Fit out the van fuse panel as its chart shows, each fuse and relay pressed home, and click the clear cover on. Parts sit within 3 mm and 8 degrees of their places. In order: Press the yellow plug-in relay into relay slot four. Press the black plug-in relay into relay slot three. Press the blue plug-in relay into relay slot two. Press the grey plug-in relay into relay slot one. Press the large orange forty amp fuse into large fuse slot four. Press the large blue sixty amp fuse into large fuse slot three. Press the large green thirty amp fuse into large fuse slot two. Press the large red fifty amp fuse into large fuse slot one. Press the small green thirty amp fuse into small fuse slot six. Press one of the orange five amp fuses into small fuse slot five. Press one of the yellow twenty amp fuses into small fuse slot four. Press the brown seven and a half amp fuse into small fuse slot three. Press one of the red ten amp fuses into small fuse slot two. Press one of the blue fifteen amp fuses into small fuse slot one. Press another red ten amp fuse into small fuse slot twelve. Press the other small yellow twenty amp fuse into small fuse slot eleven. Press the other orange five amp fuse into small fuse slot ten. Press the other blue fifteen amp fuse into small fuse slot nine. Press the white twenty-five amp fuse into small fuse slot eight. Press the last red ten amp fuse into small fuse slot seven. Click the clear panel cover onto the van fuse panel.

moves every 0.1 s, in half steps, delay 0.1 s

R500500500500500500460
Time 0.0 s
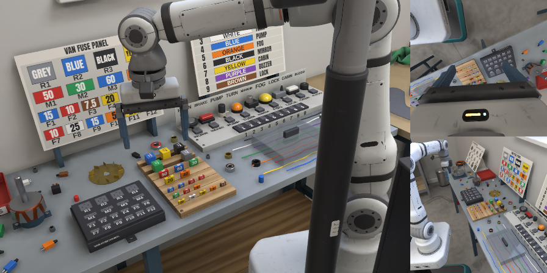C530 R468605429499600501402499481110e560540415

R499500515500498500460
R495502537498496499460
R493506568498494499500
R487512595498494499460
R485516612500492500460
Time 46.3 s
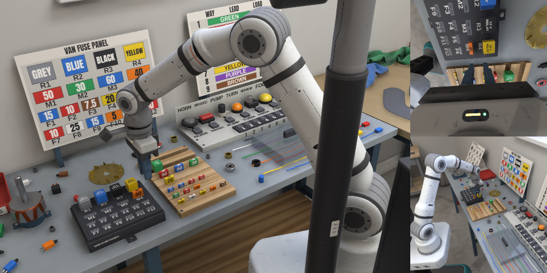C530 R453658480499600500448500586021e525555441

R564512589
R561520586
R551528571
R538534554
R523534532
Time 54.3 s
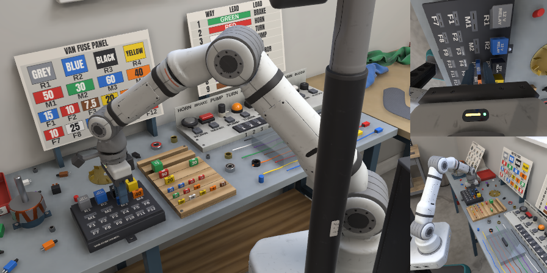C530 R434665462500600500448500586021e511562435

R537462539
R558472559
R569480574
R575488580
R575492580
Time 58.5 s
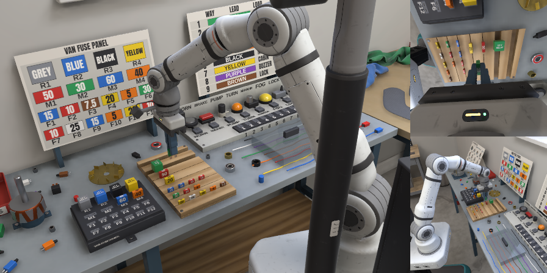C530 R463652492500600500448500586008e530553444

R418486420
R418494420
R418500420
R418504420
R420510420
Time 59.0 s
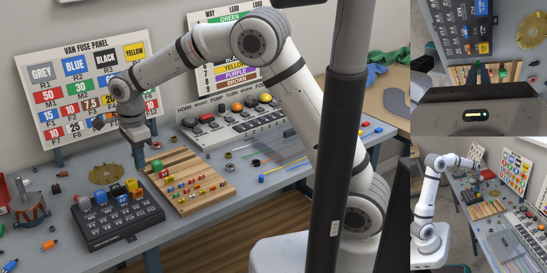C530 R443651473500600500448500586008e520557437

R421520423
R424530426
R439540440
R458548457
R478544477
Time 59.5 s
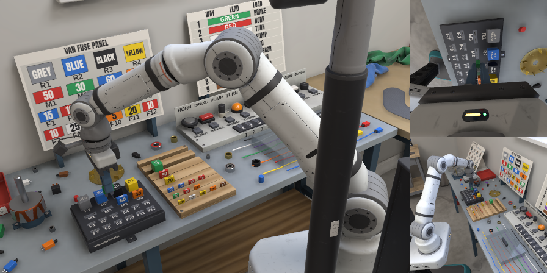C530 R426659457500600500448500586008e507565432

R492532493
R500516500
R502506501
hold
hold
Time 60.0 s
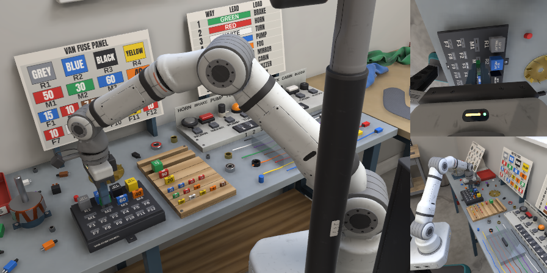C530 R425663456500600500448500586008e505567432

hold
R500504500
R500508500
R500512500
R500516500
R500522500
R500530500
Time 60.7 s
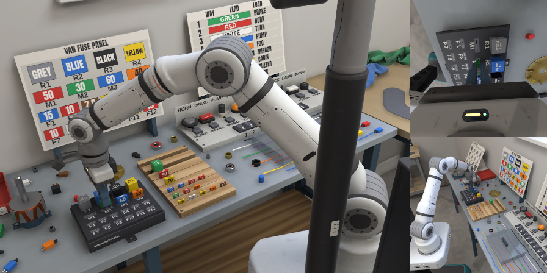C530 R424666456500600500448500586008e504567433

R500536500
R500538500
R500538500
hold
R500518500
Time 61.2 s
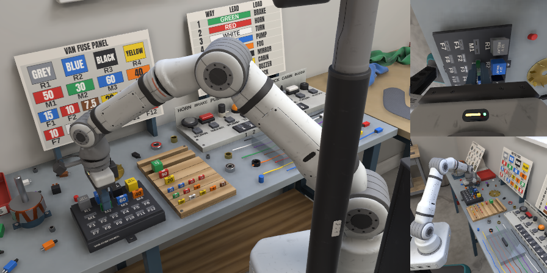C530 R424668456499600500448499586008e503568433

R500504500
R500502500
R500500500
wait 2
R500500500501500498513
hold
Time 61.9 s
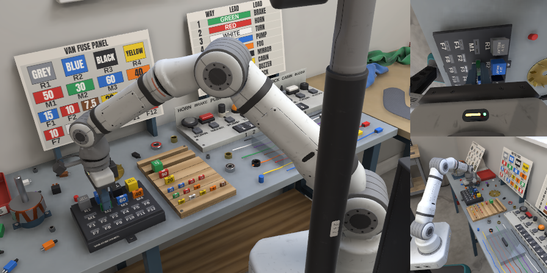C530 R424668456499600500448500586008e504568433

hold
hold
R500490500
R500474500
R506460506
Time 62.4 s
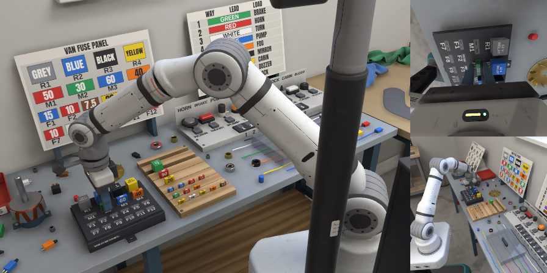C530 R424667456500600500448500586021e504568433

R518458521
R536464543
R552472563
R564480576
R566488581
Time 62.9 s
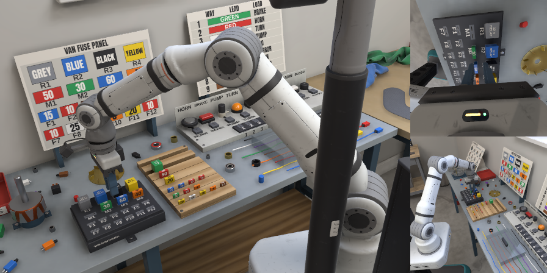C530 R432658465500600500448500586021e513562436

R568498584
R568504584500500500500
R568510582
R565516579
R558526570
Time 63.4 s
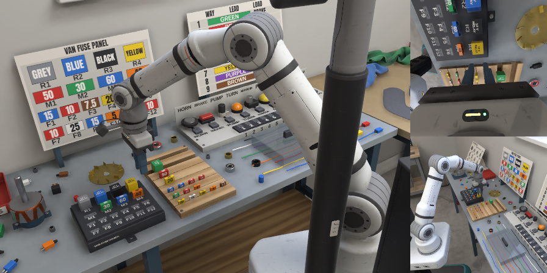C530 R450659485500600500448500586021e521558444

R547532557
R533532539
R518528521
R508520507
R502510501
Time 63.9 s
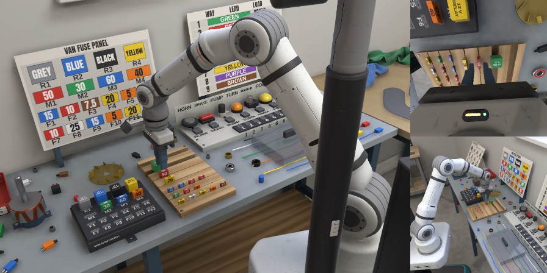C530 R459666496500600500448500586021e522560449

hold
hold
hold
R500514500
R500530500
R500536500
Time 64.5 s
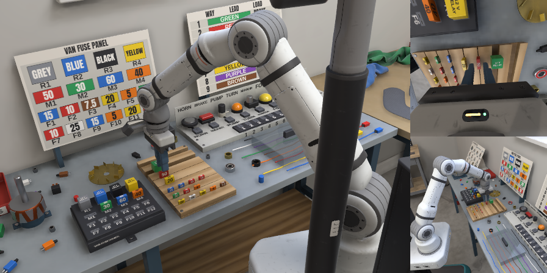C530 R459668496500600500448500586021e521561450

R500528500
R500514500
hold
hold
R500500500500500500479
hold
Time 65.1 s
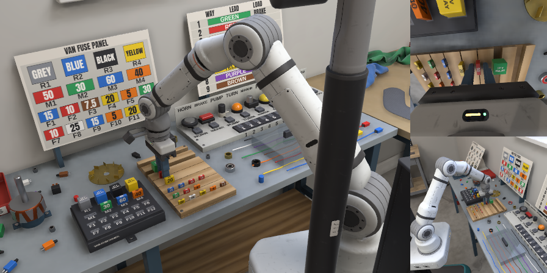C530 R459673496500600500448500586021e520562451

hold
hold
hold
hold
R500488500
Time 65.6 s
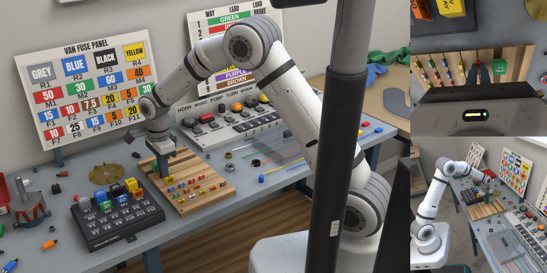C530 R459673496500600500448500586008e520562451

R498470499
R491448490
R477432475
R461430456
R445440440
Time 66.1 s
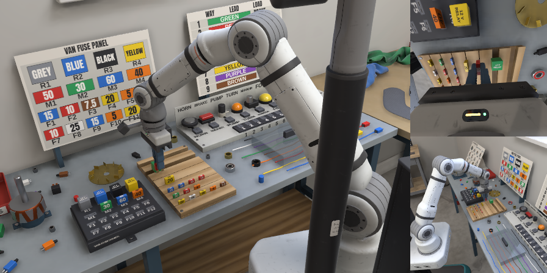C530 R455661492500600500448500586008e522559446

R435458428
R428470421
R427480421
R427488419
R425496418
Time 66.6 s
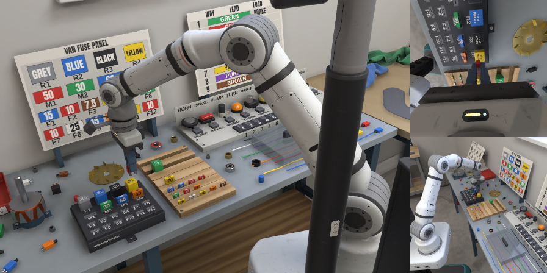C530 R437653473500600500448500586008e515560438

R425502418
R427510421
R430518424
R439526433
R453538447
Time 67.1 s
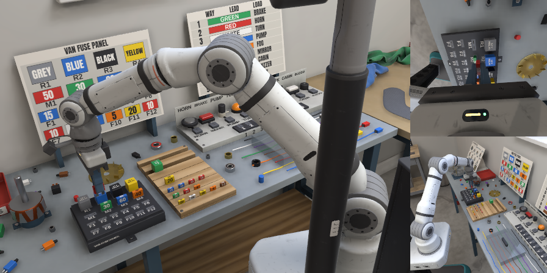C530 R419656454500600500448500586008e503568431

R471540468
R488536485
R497522497
hold
R500502500
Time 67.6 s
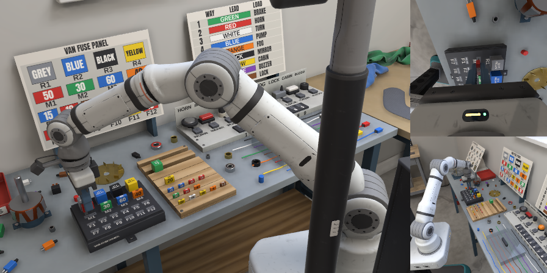C530 R415663450500600500448500586008e499572430

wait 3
R501502503
R501506503
R501512503
R500516500
R500522500
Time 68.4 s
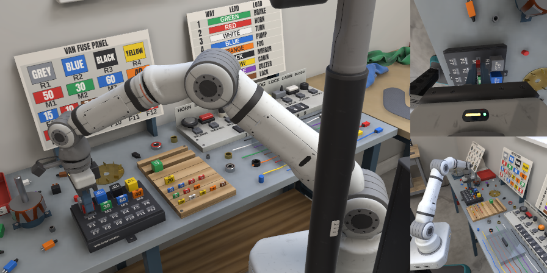C530 R415665450500600500448500586008e498573430

R500528500
R500534500
R500538500
R500532500
hold
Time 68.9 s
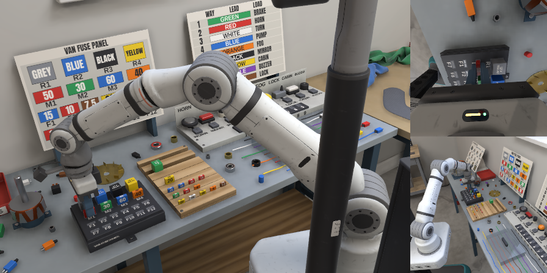C530 R415668450499600500448499586008e497574431

R500518500
R500502500
R500500500
hold
hold
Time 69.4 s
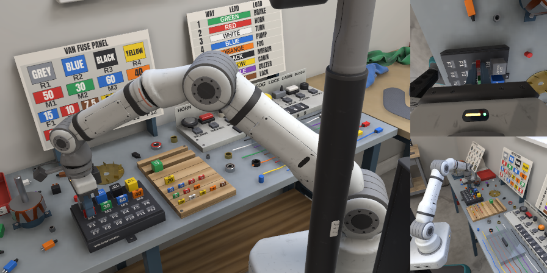C530 R415668450500600500448500586008e498574431

hold
hold
hold
hold
R500500500500500500513
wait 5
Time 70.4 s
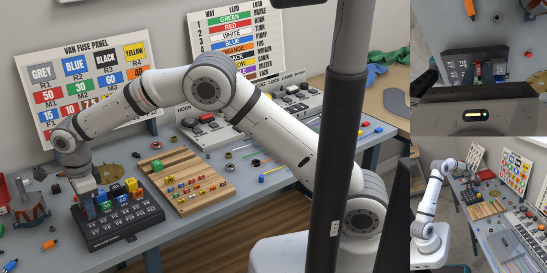C530 R415668450500600500448500586021e498574431

R502492501
R500474500
R513462505
R533460514500500500497
R563470527
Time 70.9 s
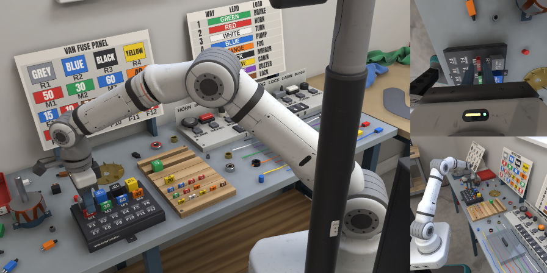C530 R418662451500600500448500586021e501570431

R585480535
R601488538
R606494542
R606500542
R604506542
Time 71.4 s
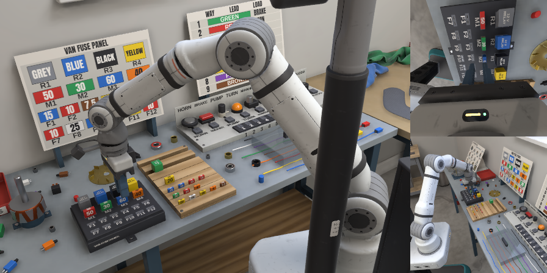C530 R442660460499600500448500586018e518557433

R603510539
R603516539
R591524537
R576532531
R552534521
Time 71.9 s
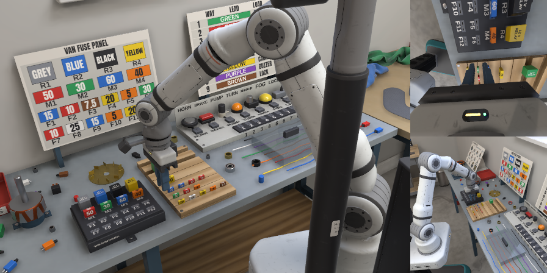C530 R466665469499600500448500586018e530550435

R530530511
R513520505
hold
hold
R500500500
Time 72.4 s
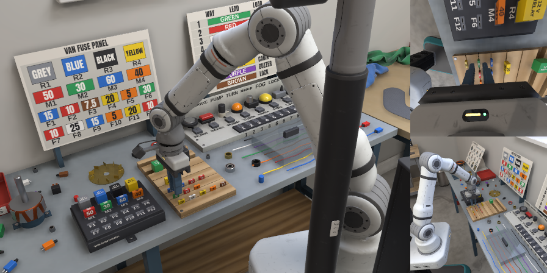C530 R470669471500600500448500585018e531551436

hold
R500502500
R498512499
R498522499
R498526499
R500520500
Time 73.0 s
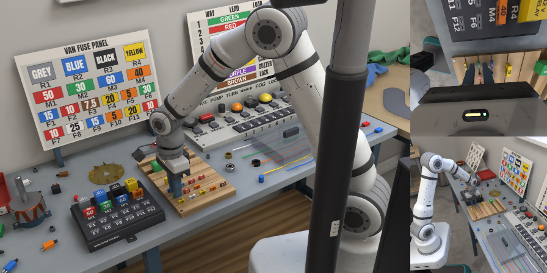C530 R470673471500600500448500585018e529552438

hold
R500504500
hold
R500500500502500501482
hold
R500498500500500500500
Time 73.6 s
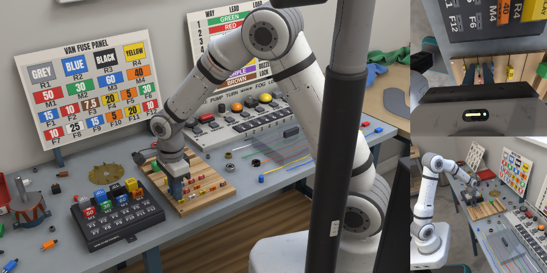C530 R470674471500600500448499585013e528552438

hold
R500500500
hold
R501490498
R498474499
R487456493
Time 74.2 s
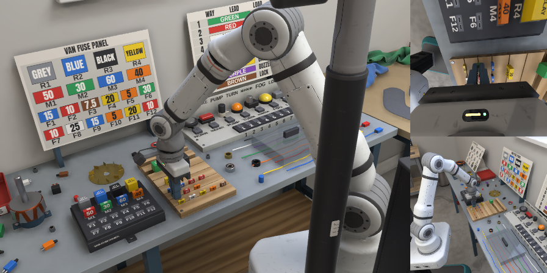C530 R469673470500600500448500585004e529552437

R469444487
R447448475
R429464466
R424488464
R433506467
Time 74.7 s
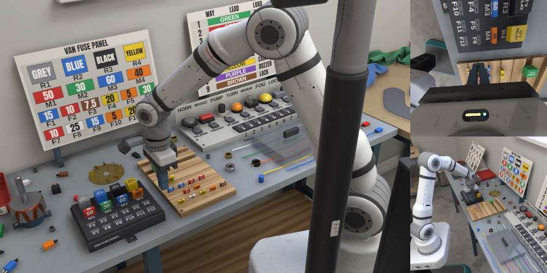C530 R458662465500600500448500586004e526552433

R455518477
R475520487
R489516496
R498508499
hold
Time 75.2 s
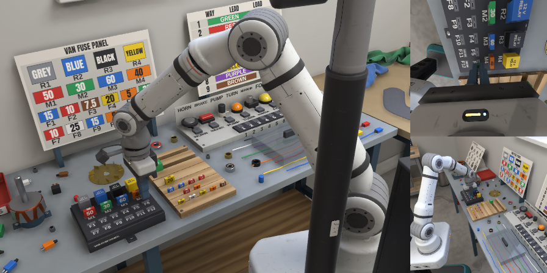C530 R449666461500600500448500586004e520555433

hold
R500500500
hold
R501504498
R501508498
R501512498
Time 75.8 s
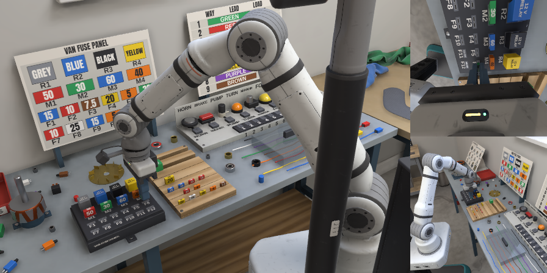C530 R450667461500600500448500586004e520556434

R500516500
R502522501
R502528501
R500532500
R500530500
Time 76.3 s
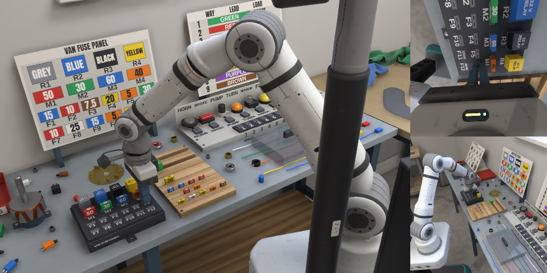C530 R450669461499600500448499586004e519556434

R500528500
hold
R500516500
R500502500
R500500500
hold
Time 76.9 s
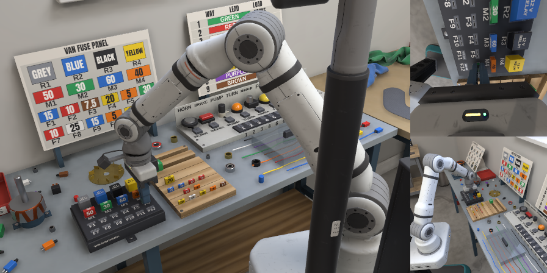C530 R450669461500600500448500585004e519557434

hold
R500500500500500500514
hold
hold
hold
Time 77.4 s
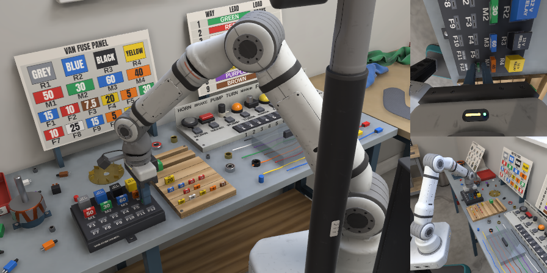C530 R450669461500600500448500586018e519556434

R500488500
R500470500
R511458504
R532458511
R562468522
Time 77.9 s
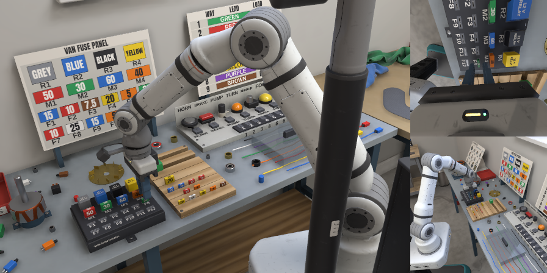C530 R452663462500600500448500586018e524553433

R588478532
R604490537
R609498539
R609508539
R609514539
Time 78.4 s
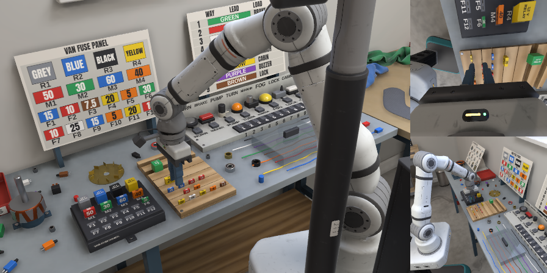C530 R477661471499600500448500586018e540546433

R598524535
R581532529
R556534520
R532532511
R513522505
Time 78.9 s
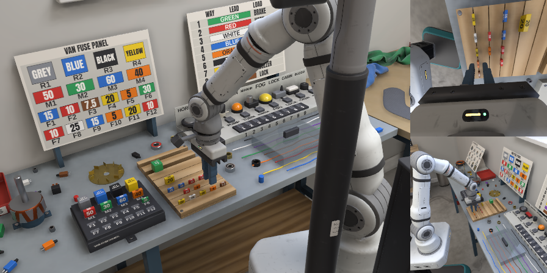C530 R495668477500600500448500585018e546545435

R504512501
hold
hold
hold
R498512499
R498524499
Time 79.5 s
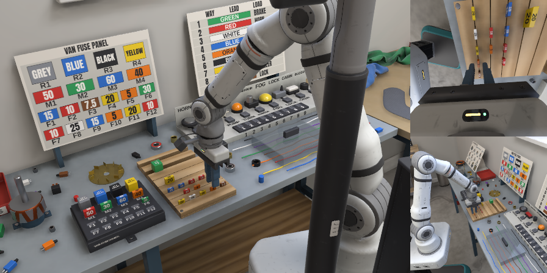C530 R496670477500600500448500585018e545545436

R500528500
R500522500
hold
hold
hold
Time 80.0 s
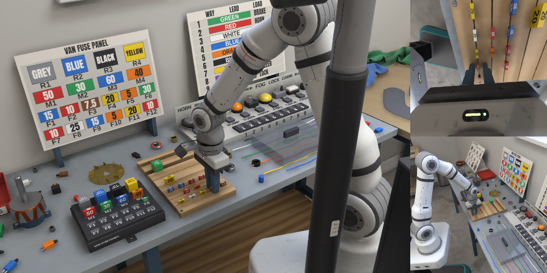C530 R495674477500600500448500585018e542547438

R501500498500500500482
hold
hold
hold
hold
hold
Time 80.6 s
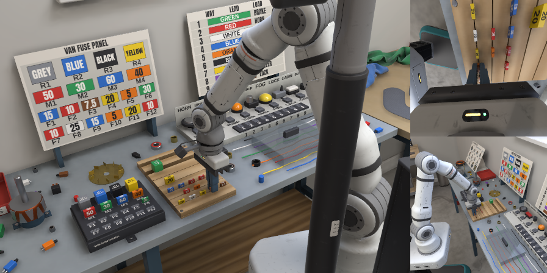C530 R495675477500600500448500585005e542546438

R500490500
R498472499
R485452495
R460436486
R436438477
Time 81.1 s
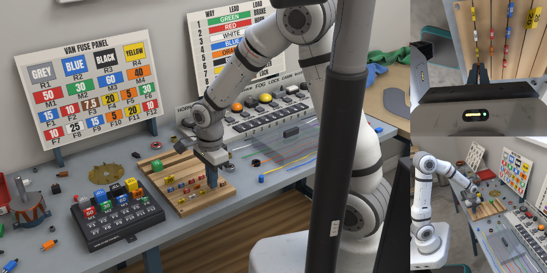C530 R494668476500600500448500586004e545545434

R418450468
R407466464
R401478462
R400488460
R400496460
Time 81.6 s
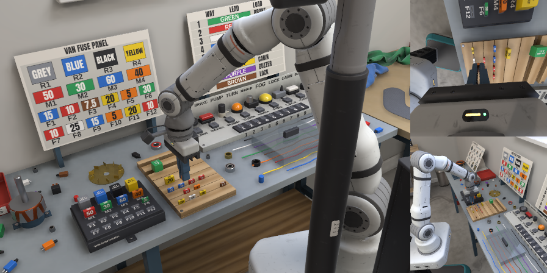C530 R472658468500600500448500585004e536547432

R400506460
R401514462
R414524467
R431530473
R454534481
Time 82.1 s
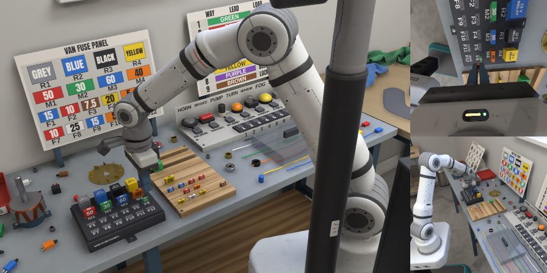C530 R448661459500600500448500586004e520555432

R474530491
R491522497
hold
hold
hold
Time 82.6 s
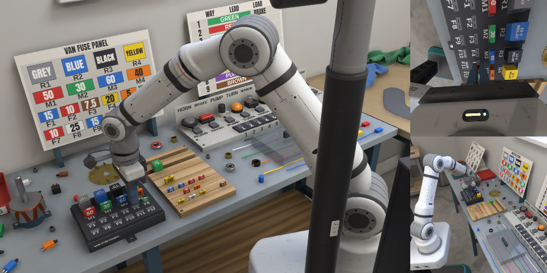C530 R443666457500600500448500586004e516558432

hold
R500502500
R500506500
R500512500
R500516500
R500522500
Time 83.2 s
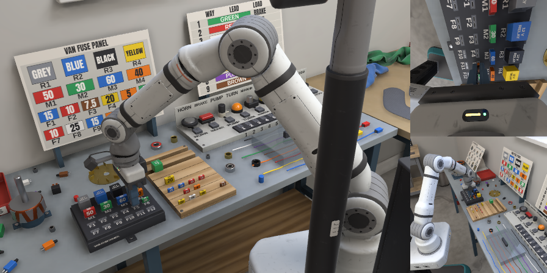C530 R443668457500600500448500586004e516558432

R500528500
R500530500
R500530500
R500528500
hold
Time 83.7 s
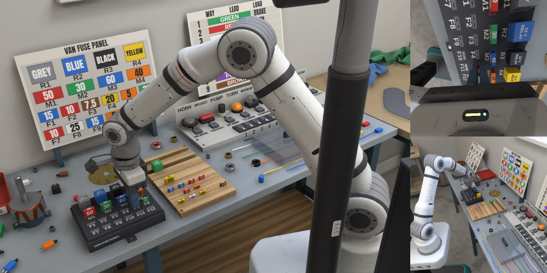C530 R443669457499600500448499586004e515559433

R500516500
R500502500
R500500500
hold
hold
R500500500500500500514
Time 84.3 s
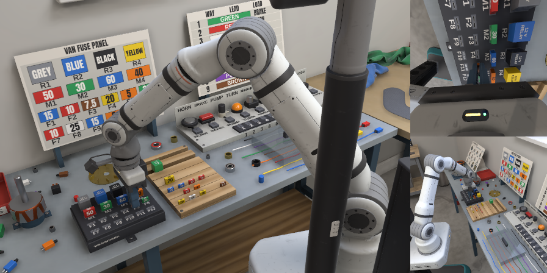C530 R443669457500600500448500586004e515559433

hold
hold
hold
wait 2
R500490500
R500476500
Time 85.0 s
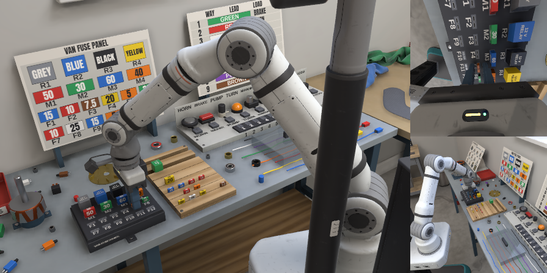C530 R443669457500600500448500586018e515559433

R514466503
R535466508
R561472513
R581482518
R593496520
